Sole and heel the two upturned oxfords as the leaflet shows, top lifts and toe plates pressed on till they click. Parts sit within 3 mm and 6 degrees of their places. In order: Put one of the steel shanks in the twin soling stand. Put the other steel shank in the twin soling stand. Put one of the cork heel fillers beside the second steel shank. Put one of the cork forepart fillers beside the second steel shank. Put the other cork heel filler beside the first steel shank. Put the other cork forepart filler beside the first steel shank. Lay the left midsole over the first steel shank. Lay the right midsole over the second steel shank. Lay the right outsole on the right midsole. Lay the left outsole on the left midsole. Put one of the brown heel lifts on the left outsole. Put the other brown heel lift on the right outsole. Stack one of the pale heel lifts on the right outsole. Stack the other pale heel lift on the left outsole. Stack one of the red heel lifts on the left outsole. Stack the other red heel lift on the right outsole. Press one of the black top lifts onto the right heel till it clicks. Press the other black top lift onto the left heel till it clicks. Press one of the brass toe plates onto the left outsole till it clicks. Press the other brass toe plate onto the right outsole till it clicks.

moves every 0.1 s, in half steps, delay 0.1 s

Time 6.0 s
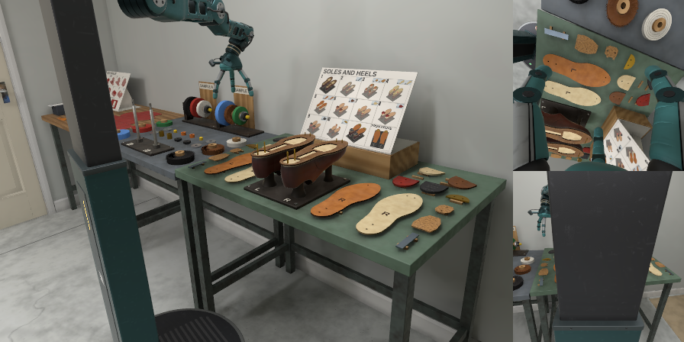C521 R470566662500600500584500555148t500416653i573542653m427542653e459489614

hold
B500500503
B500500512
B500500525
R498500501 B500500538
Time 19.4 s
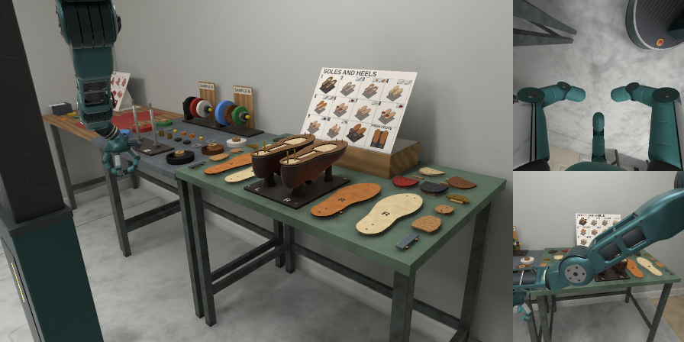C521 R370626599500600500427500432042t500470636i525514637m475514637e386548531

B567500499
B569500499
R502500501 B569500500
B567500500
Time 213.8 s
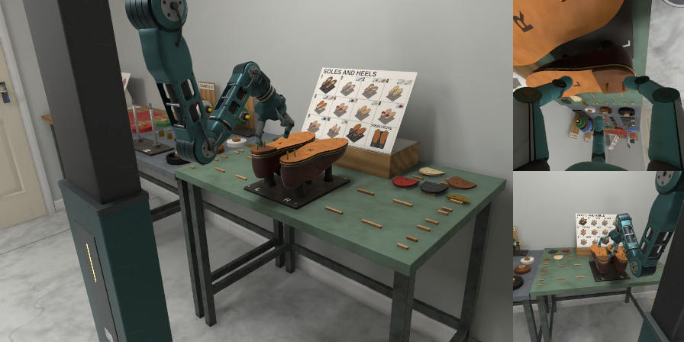C521 R506584568497582557403485516088t500447653i545526653m455526653e455573497

R548462529560566537500
R558462522557568539500
R564464516557568540500
R573464508557566540500
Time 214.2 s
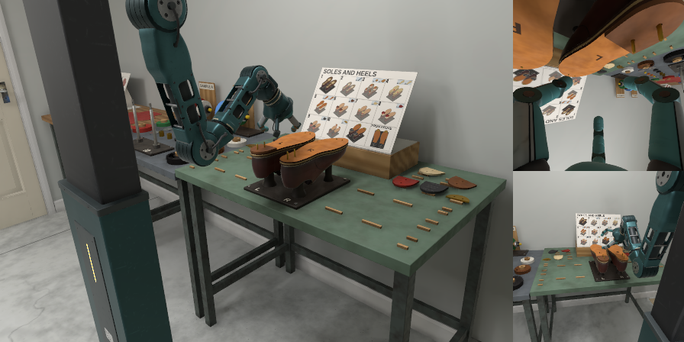C521 R517576574514552585428447544088t500447653i545526653m455526653e456573495

R578468499556566542500
R583476488554568544500
R588484479551568545500
R589492469551568545500
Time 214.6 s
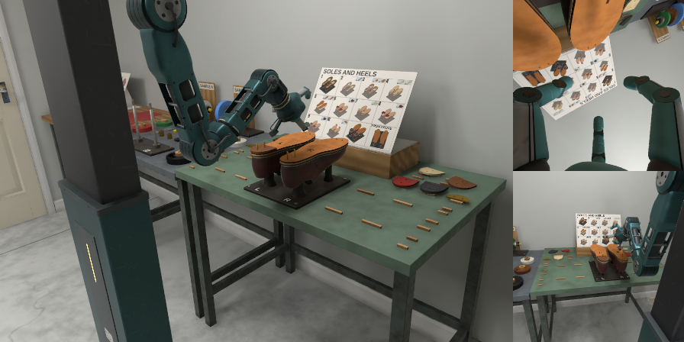C521 R534569573545525586472413540088t500447653i545526653m455526653e459572496

R589500462551568545500
R585512455549568546500
R582520450548568548500
R576530444547570550500
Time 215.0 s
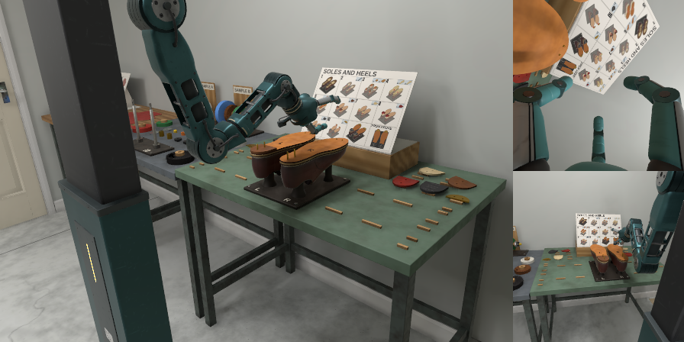C521 R554570564576518563517402508088t500447653i545526653m455526653e464571497

R570538442545570551500
R561546439543568551500
R552552439543568551500
R541558441542570553500
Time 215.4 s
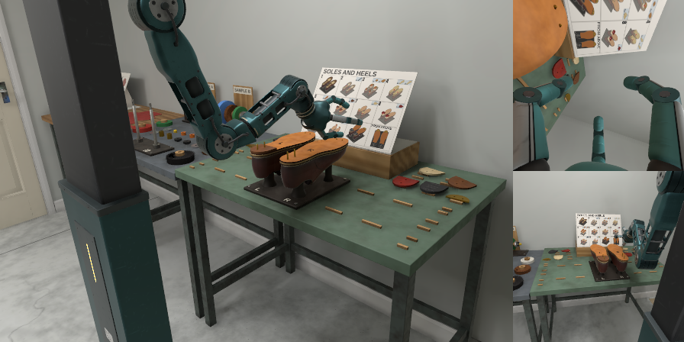C521 R567577552589531533541415467088t500447653i545526653m455526653e469570498

R532560445540570554500
R520560450537570555500
R512560454537570555500
R501558463537570555500
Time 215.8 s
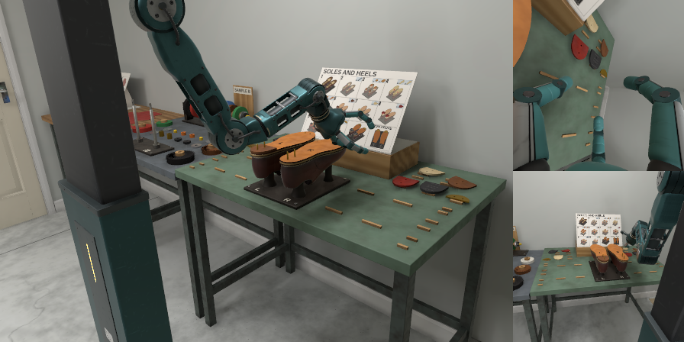C521 R574592538577564499537453420088t500447653i545526653m455526653e479566499

R493554469537568555500
R484548476535568557500
R478540483534570559500
R475530492532570558500
